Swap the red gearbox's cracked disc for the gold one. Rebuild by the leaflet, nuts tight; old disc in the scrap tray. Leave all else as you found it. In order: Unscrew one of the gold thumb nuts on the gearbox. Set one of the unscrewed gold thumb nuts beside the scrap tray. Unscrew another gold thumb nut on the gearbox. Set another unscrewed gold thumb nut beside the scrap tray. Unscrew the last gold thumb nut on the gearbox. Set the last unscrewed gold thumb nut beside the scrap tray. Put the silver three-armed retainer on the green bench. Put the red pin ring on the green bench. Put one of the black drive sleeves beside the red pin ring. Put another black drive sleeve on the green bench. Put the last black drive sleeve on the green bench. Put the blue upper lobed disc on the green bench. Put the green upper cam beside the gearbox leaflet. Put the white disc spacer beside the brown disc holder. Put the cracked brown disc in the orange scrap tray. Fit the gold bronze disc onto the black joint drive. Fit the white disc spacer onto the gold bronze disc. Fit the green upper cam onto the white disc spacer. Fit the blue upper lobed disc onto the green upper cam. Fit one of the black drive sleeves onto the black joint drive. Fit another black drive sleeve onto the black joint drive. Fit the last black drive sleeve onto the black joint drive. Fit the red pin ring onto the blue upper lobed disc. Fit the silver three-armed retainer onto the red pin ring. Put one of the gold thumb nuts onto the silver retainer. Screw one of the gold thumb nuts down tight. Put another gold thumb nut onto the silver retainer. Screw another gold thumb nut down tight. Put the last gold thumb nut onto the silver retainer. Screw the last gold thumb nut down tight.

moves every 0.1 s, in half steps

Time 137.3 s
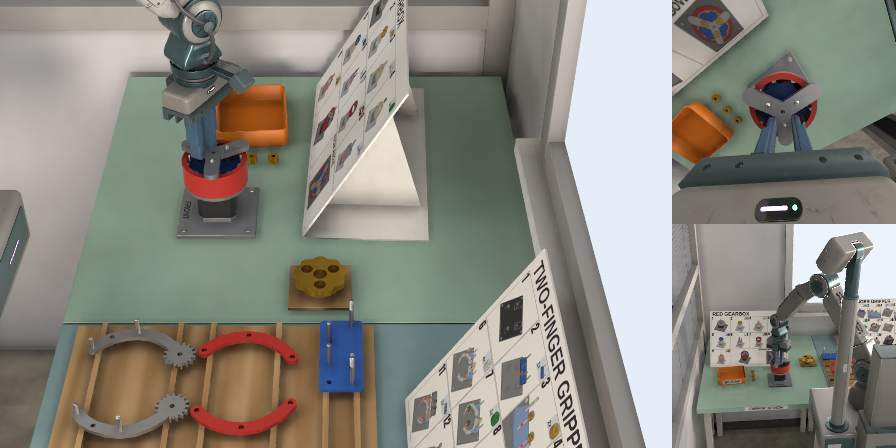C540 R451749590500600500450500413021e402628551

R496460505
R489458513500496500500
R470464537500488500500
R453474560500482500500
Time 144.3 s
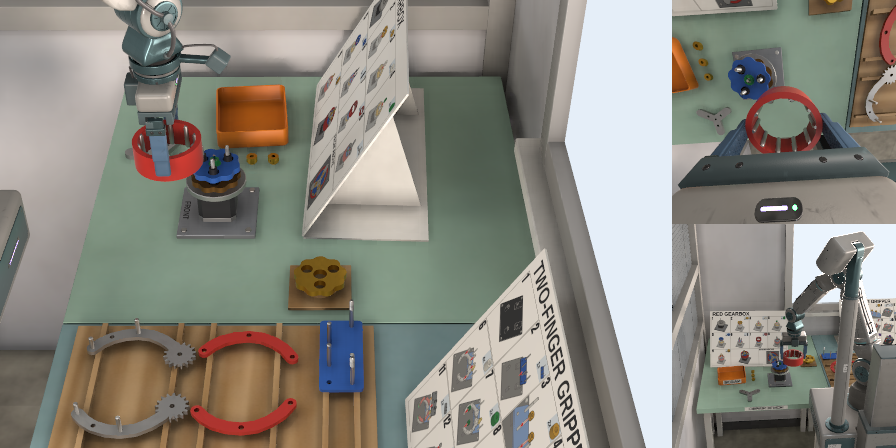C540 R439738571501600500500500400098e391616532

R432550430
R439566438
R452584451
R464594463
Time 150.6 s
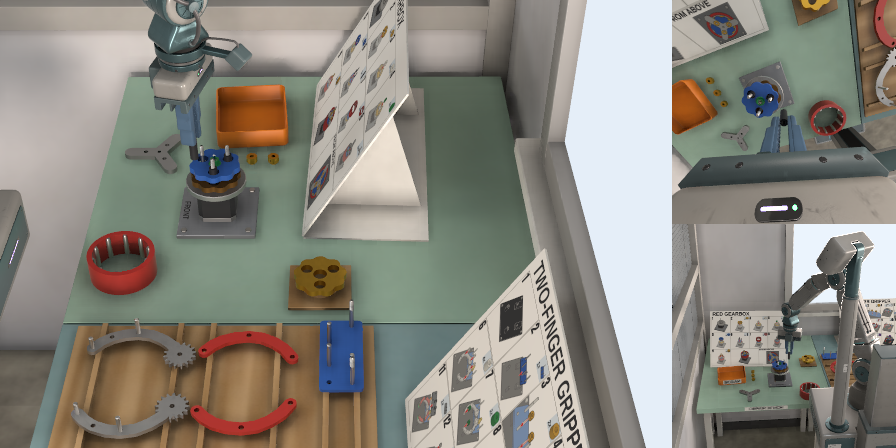C540 R449736575500600500476500403011e396619535

R491564414498480501500
R494570419497480499500
R494578426499480498500
R493582433500480500500
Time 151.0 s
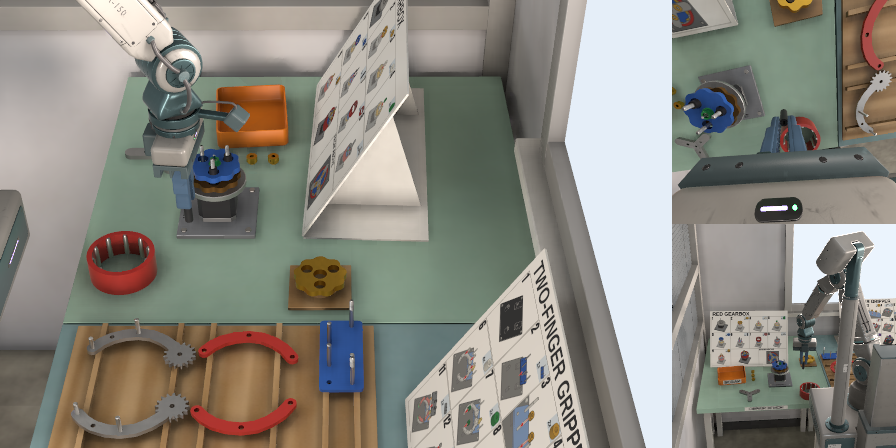C540 R447751557500600500491500400011e403621532

R494580448500484500500
R498572467500488500500
R499552485
R499534494
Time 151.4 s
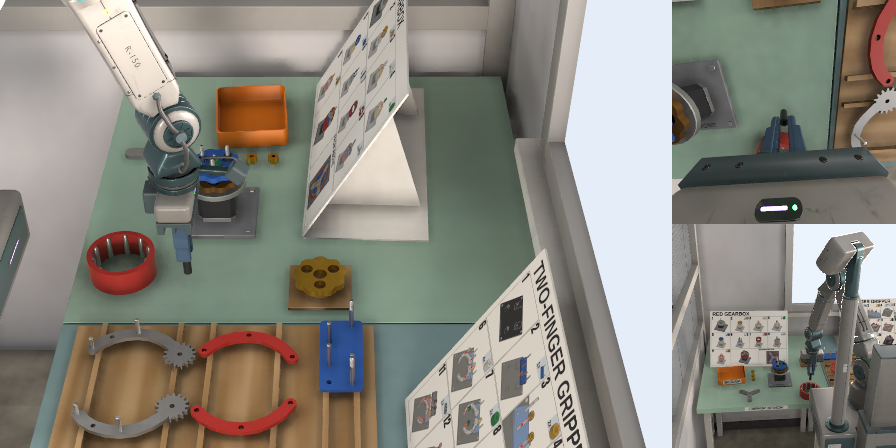C540 R446766549500600500500500400011e414627533

R501522497
R500518500
R500510500
R500504500500500500511
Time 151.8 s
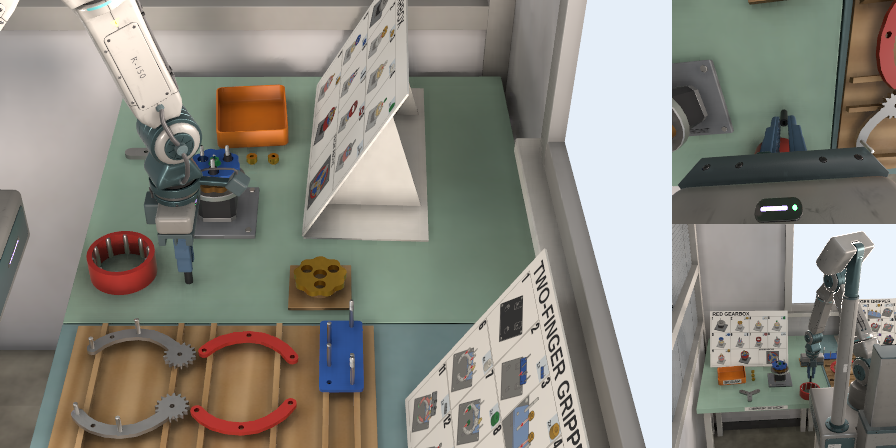C540 R446770549500600500500500400011e416630534

hold
hold
hold
hold
hold
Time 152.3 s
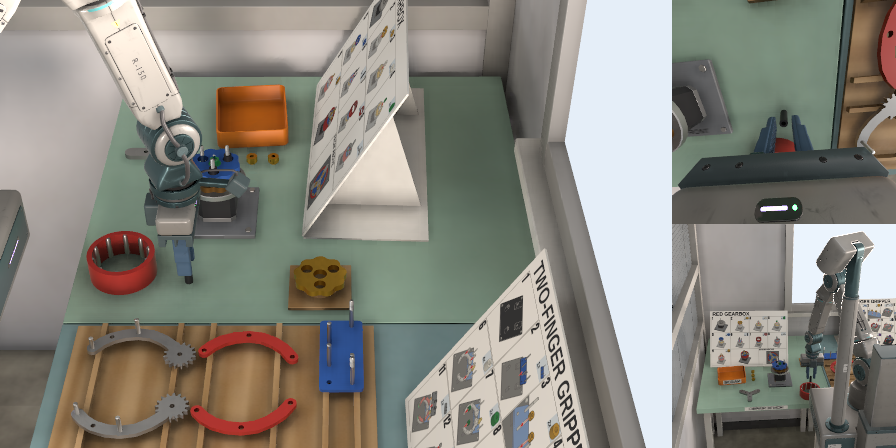C540 R446771549500600500500500400022e417630534

R500486500
R500470500499498498500
R500450504499496498500
R502434512500492500500
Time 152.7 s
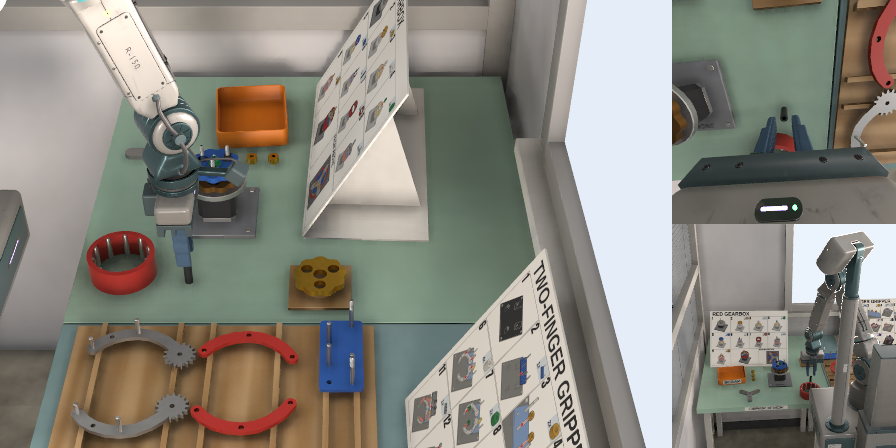C540 R446765550501600500501500400022e412626533

R509422529500486500500
R515420549500484500500
R521428568500482500500
R525440580498482501500
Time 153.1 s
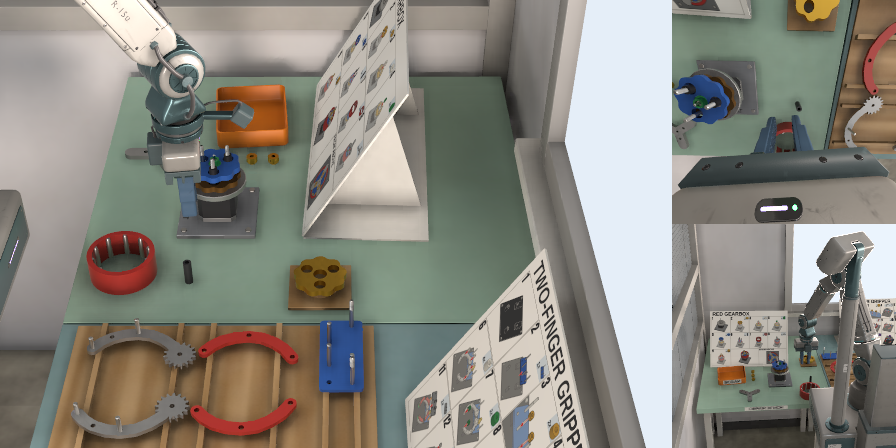C540 R449748559501600500513500401022e402620530

R527454588499482503500
R530466593501482502500
R531480595500480500500
R530494593500482500500
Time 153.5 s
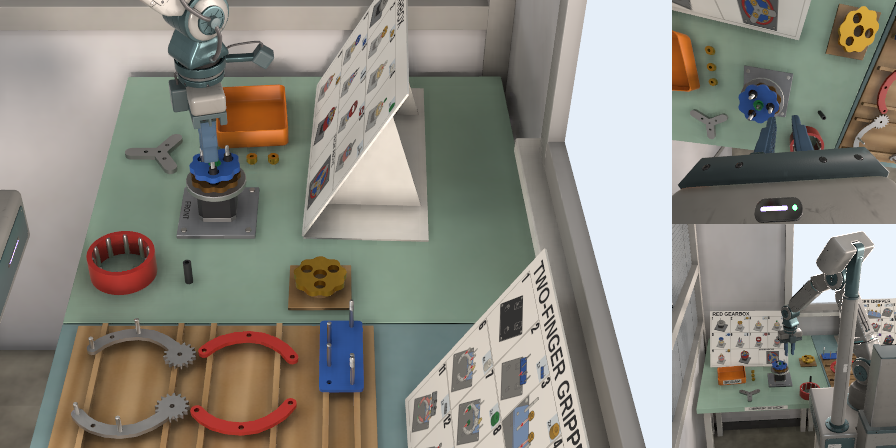C540 R456740579500600499526499404022e405623537

R524514573502488499500
R517528548502492499500
R508534523
R502534508
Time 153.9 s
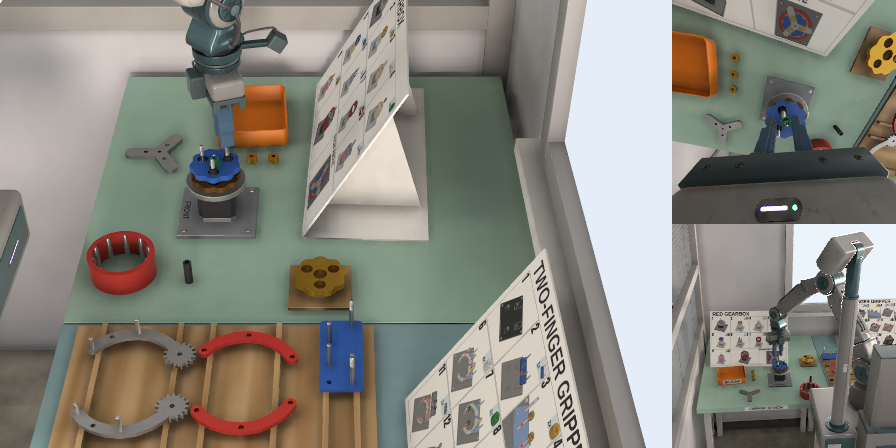C540 R459745590500600500533500406022e410630544

R501532502
R500528500
R499526498
R499520498
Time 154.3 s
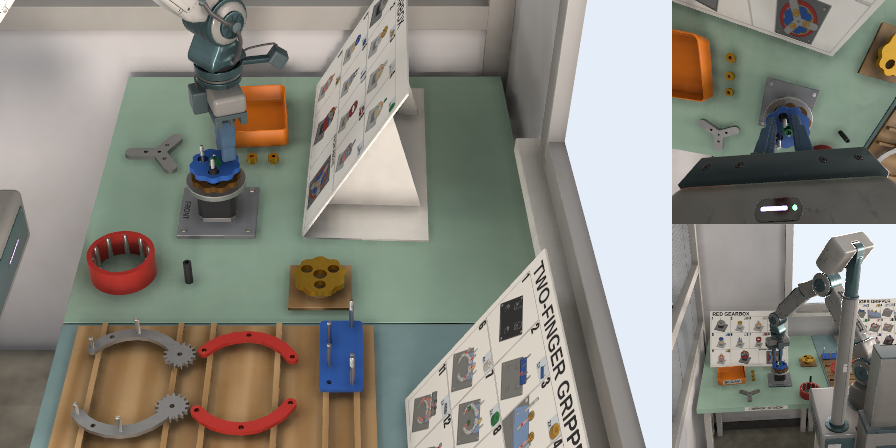C540 R459752591500600500533500406022e413632546

R500510500
hold
hold
R499500498500500500487
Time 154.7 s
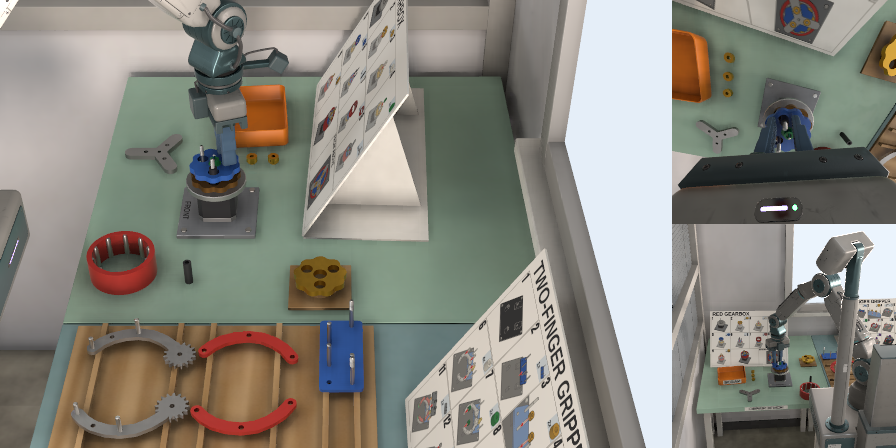C540 R459753591500600500533500406022e413633546

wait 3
R500500500500500500497
hold
hold
R500486500
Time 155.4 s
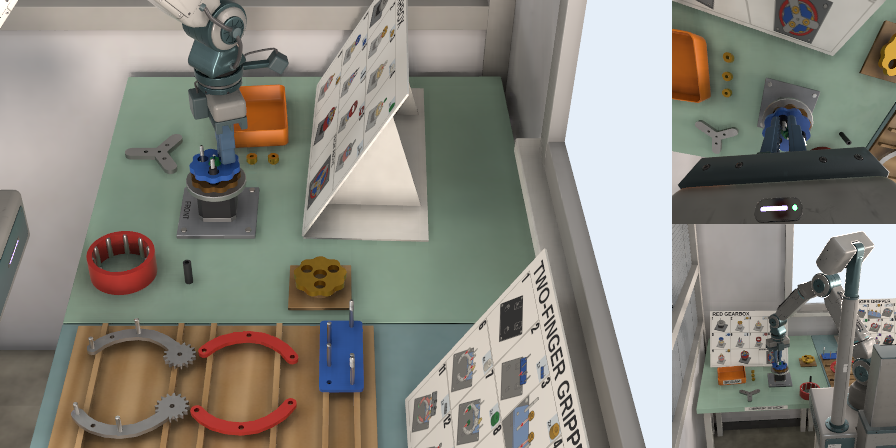C540 R459753590500600500533500406010e413633546

R500470500
R500454500
R500446500
R498444501
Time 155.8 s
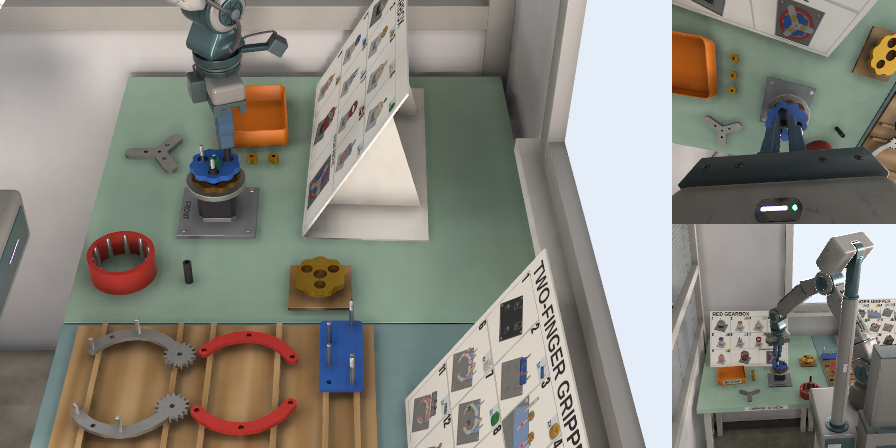C540 R459744590500600500533500406010e410629544

R499444498
R498448483500504500500
R496458459500508500500
R491480430500512500500
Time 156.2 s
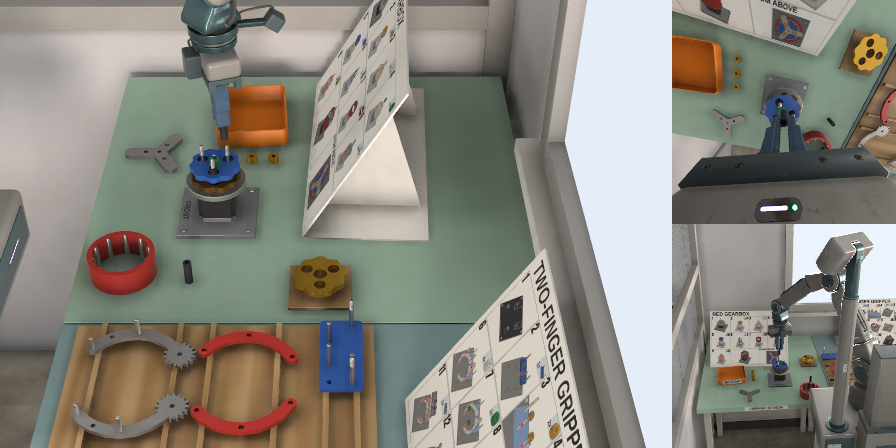C540 R459734587501600500530500405010e405624538

R488502408500514500500
R489524401500516500500
R489542401500518500500
R491558409498518501500
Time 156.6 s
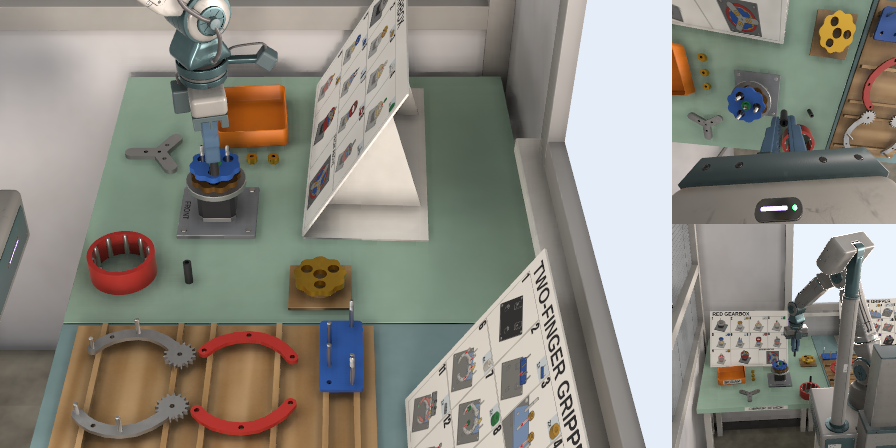C540 R457738566501600500519500402010e402620530

R492570420498518501500
R493582433500518500500
R494590447500518500500
R497588465500514500500
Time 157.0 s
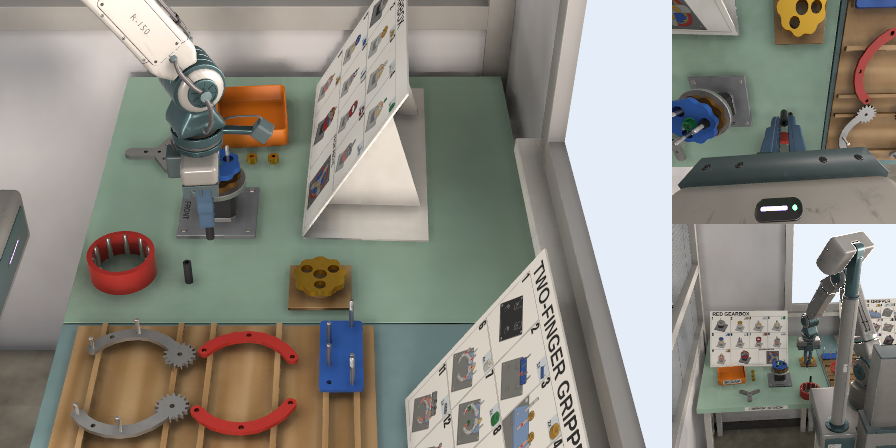C540 R455755552500600500505500400010e409624530

R499580482500510500500
R501556493500506500500
R499534498
R500522500
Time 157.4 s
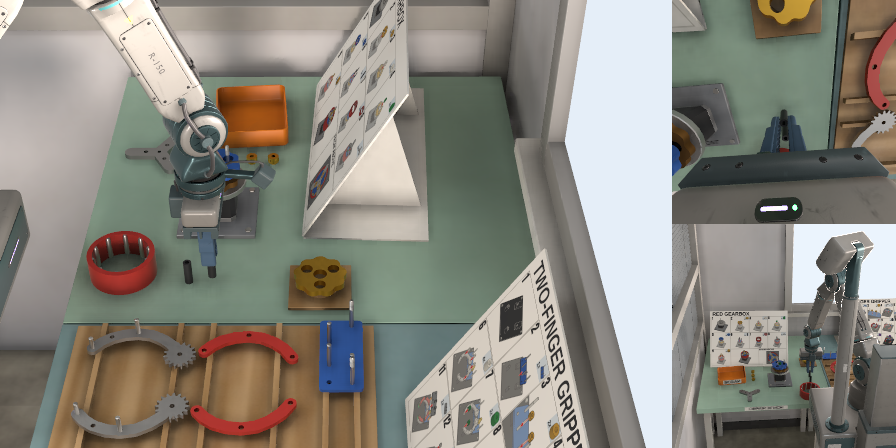C540 R455768549500600500500500400010e418630533

R500518500
R500510500
R500502500500500500512
hold
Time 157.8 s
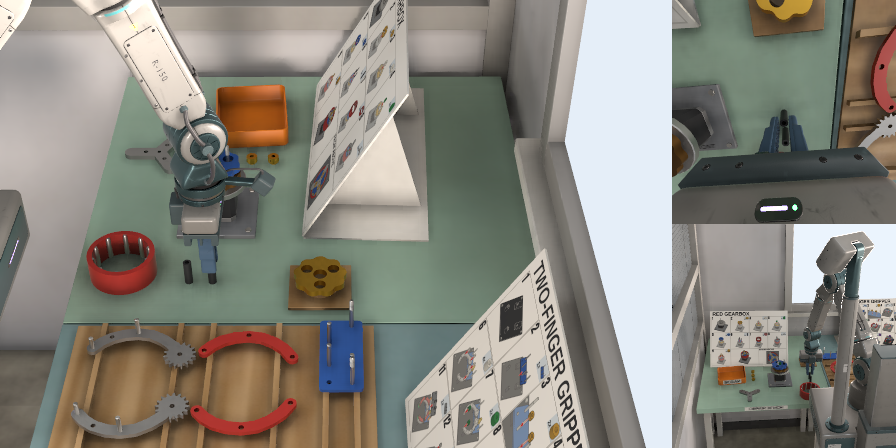C540 R455770549500600500500500400023e420632533

hold
hold
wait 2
R500488500
R500472500499496498500
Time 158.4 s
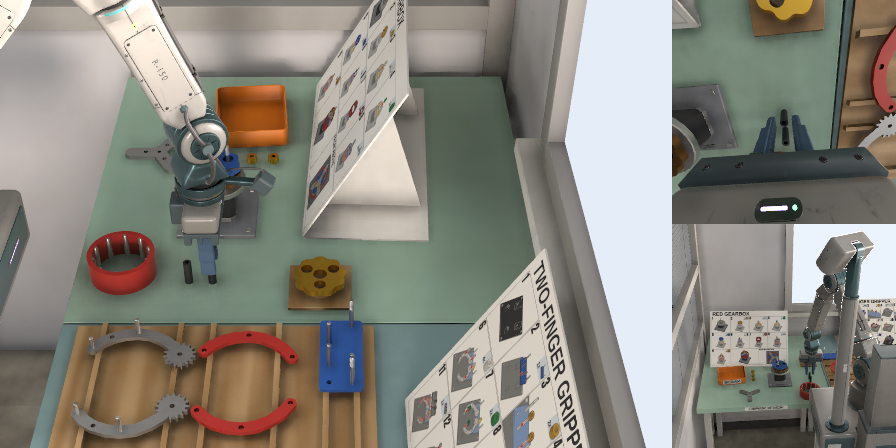C540 R455769549500600500500500400022e419632533

R499450507499482498500
R498432517500464500500
R500422537500442500500
R499422557500428500500
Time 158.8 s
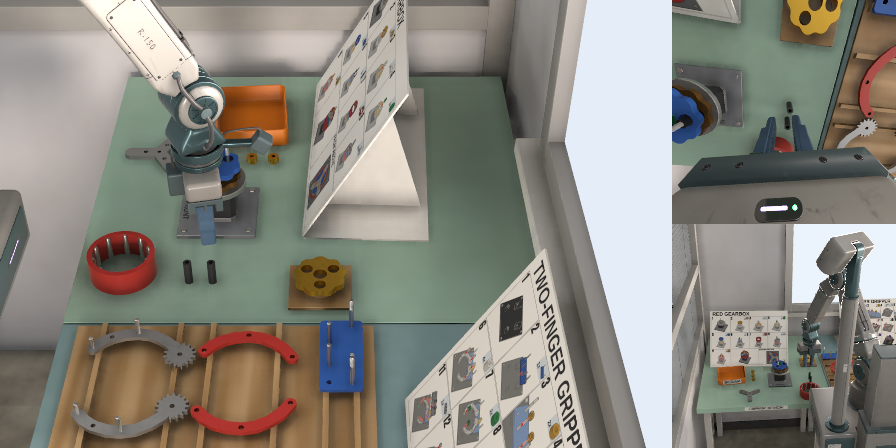C540 R455756553501600500526500403022e411624529

R500430575498422501500
R500440584498422501500
R499456590500424500500
R499472590500430500500
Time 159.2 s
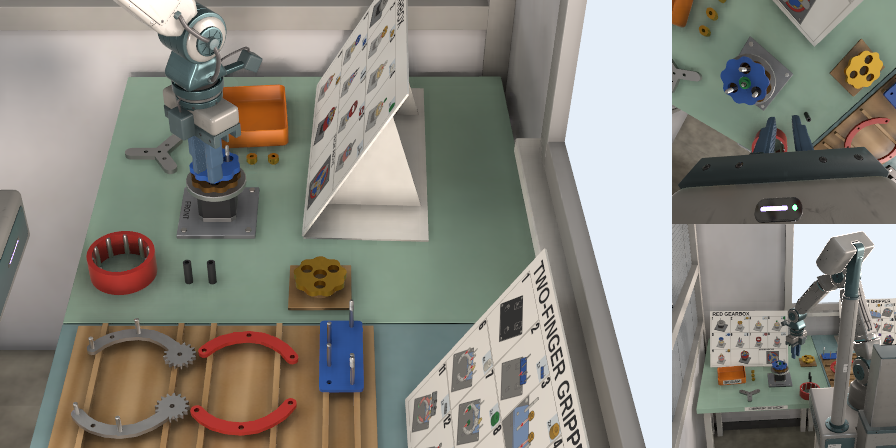C540 R455743571501600500575499433022e407622529

R498496572500448500500
R502518549500468500500
R502530524500486500500
R500532509500496500500
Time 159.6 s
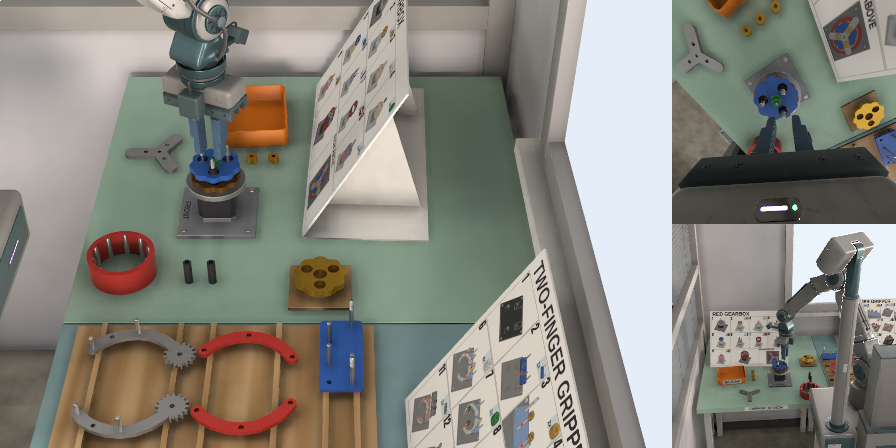C540 R455745582501600500590499456022e411626534

R500532500
R501530497
R499526498
R497520499
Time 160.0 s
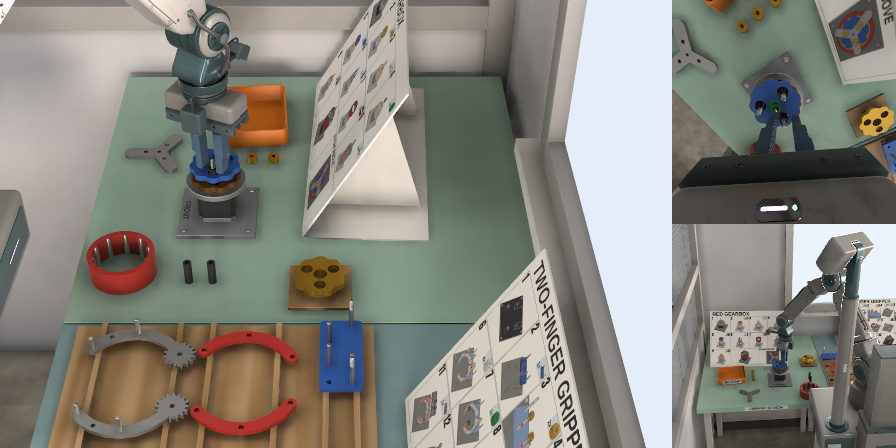C540 R455752582501600500590499456022e414629536

R500510500
R500502500500500500486
R500500500
hold
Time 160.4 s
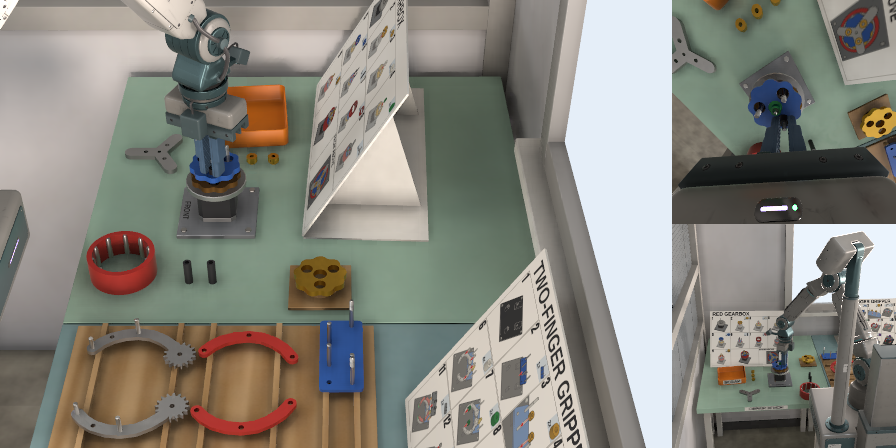C540 R455753582501600500590499456011e415630537

hold
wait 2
R500486500
R500470500
R500454500
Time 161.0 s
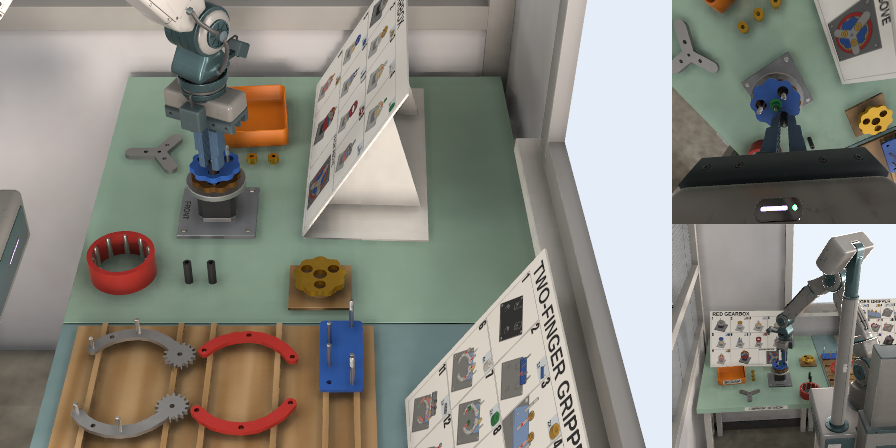C540 R455749582501600500590499456011e414628536

R498446501
R497442499
R498444496501502502500
R503460485501512502500
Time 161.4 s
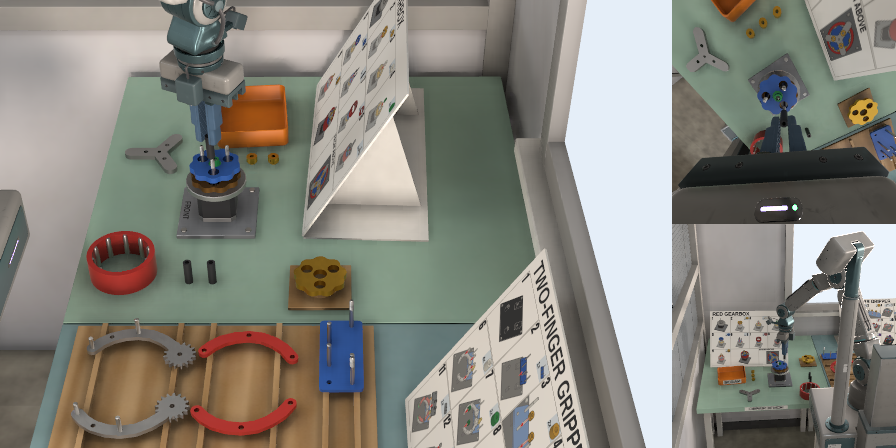C540 R455737582500600500589500455011e408624532

R510480467500526500500
R515512444500546500500
R521540427500562500500
R522560420500570500500
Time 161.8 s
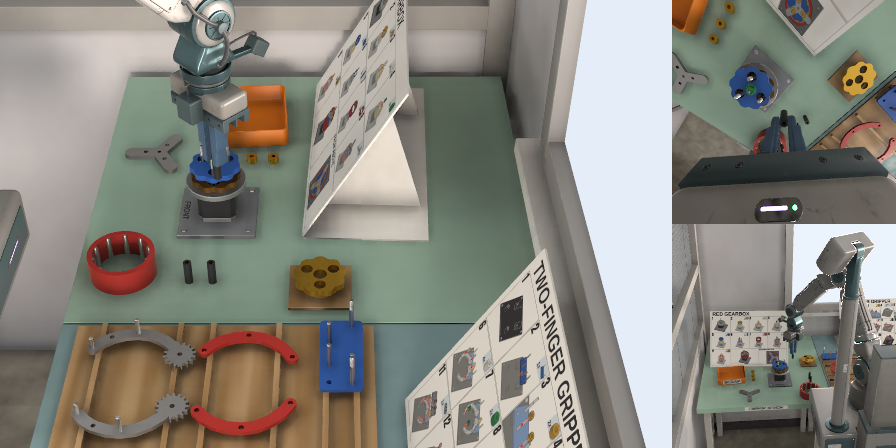C540 R458742569500600500567500426011e407622529

R522570420500574500500
R520576425502576499500
R521580429502574499500
R517578443500564500500
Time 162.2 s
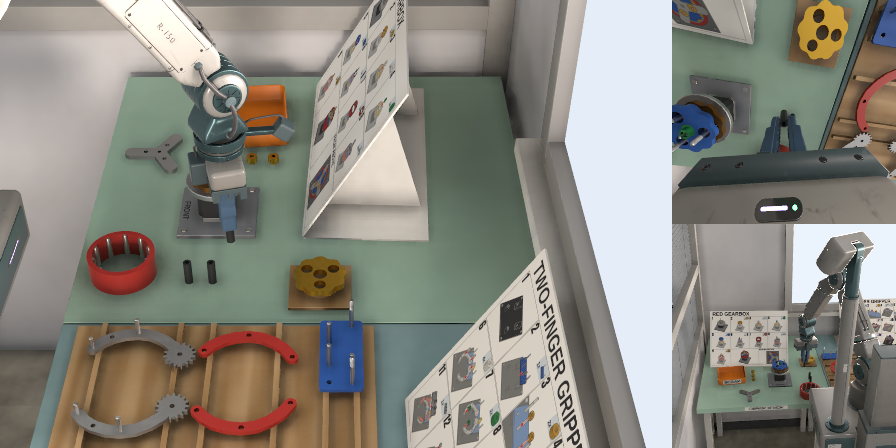C540 R463758553500600500518500402011e415627529

R511572458500550500500
R505554477500528500500
R501534490500510500500
R502522499
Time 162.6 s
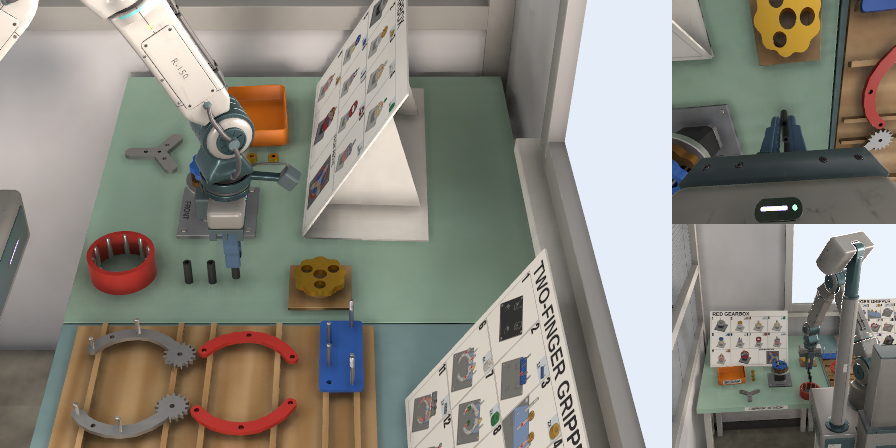C540 R464769549500600500500500400011e422633531

R500518500
R500510500
R500504500499500498511
hold
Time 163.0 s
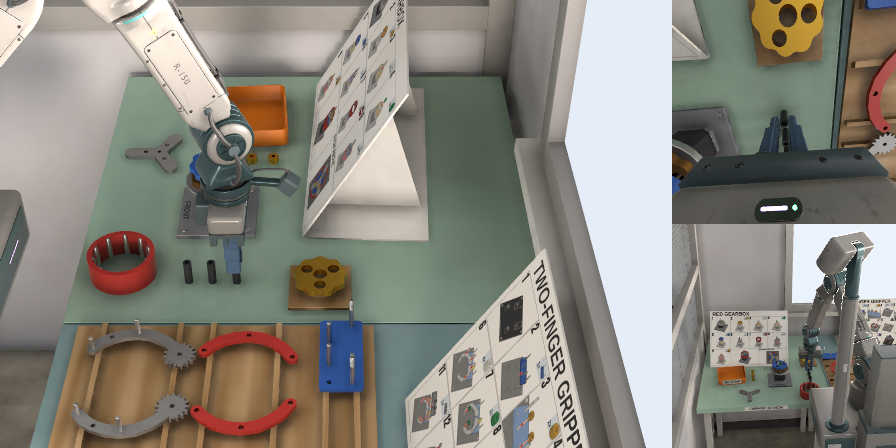C540 R464771549501600500500500400022e423635532

hold
hold
R498498501
hold
hold
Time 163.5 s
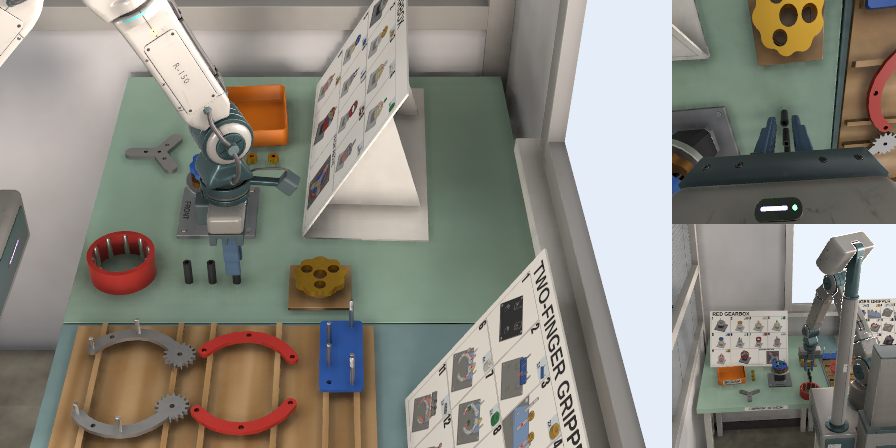C540 R464770549501600499500499400022e423635533

hold
R500486500501500502500
R500468500
R499444503
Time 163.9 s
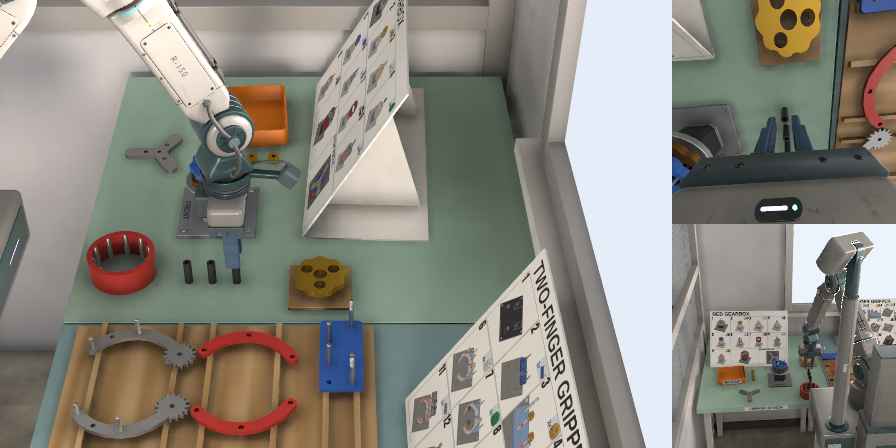C540 R464766549500600500500500400022e421633531

R498424508500500500540
R495410523500500500540
R490404540500500500540
R484412559500500500529
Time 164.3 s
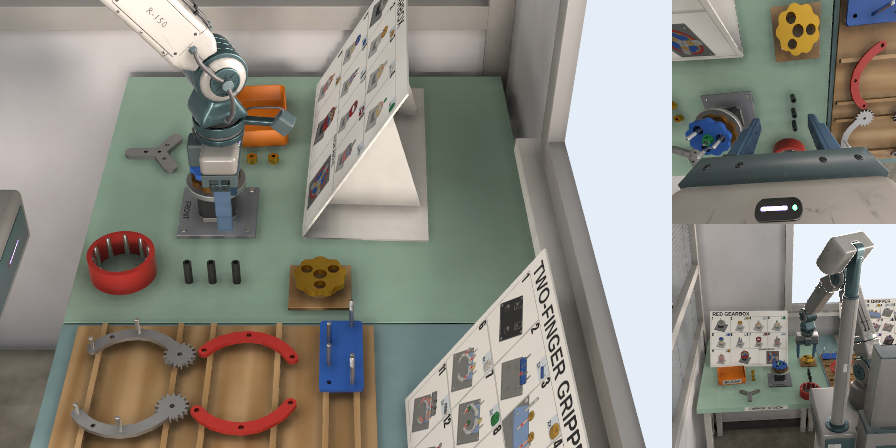C540 R462747556501600500500500400083e410624529

R483426573
R481448590
R480470600
R477502599
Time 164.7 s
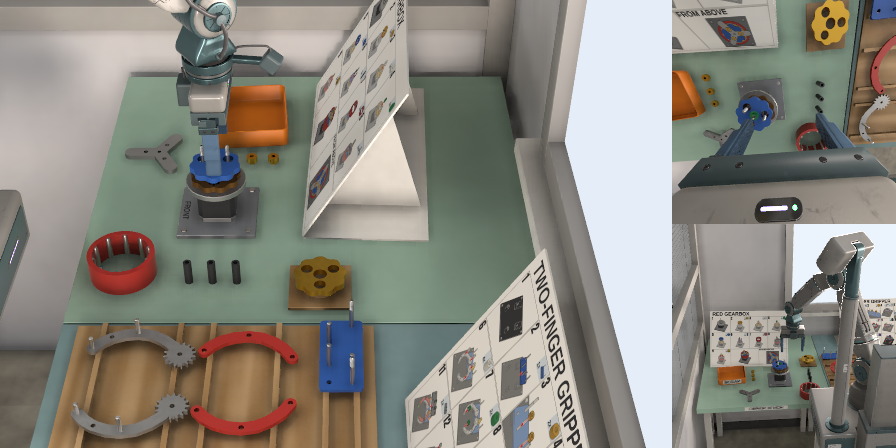C540 R458737575501600500500500400090e403621534

R479530591
R486558567
R491570542
R496562518
